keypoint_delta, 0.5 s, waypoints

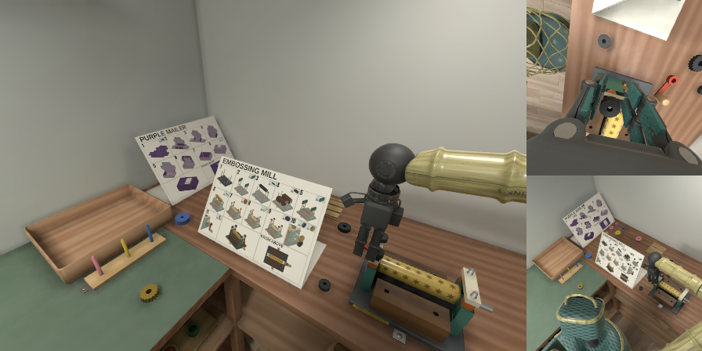R 267 434 429, -1 100 0, 56 0 83, 39. Base. Camera 598, 0 47 88, 100 0 0

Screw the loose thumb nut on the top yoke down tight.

R539500473500500499499500499 B500500500
